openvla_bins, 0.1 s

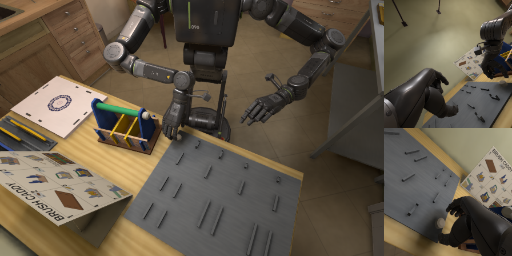R -58 14 786, 1 57 82, -45 74 -51, 58, tips 15 10 124, 21 83 125, 4 83 125, -12 84 122, -28 85 109. L 198 -25 657, -59 72 36, 60 8 80, 38, tips 15 -10 125, 15 -83 126, 6 -44 74, -10 -40 66, -21 -39 60. Base. Camera 720, -1 -57 -82

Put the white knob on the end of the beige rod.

127 132 131 128 127 127 148 128 130 128 128 126 128 128 126 128 128 126 128 128 126 128 128 128 128 128 128 128 103 128 128 128 128 128 128 128 128 128 128 128 128 128 128 128 128 128 128
